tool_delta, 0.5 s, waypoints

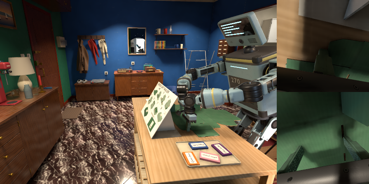R 378 514 1170, 16 99 2, -11 0 99, 96. L 326 518 897, 0 100 0, -11 0 99, 0. Base. Camera 1351, 0 28 96, 100 1 0

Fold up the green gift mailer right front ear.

R502500517501499500499 L502511481500500500500 B500500500
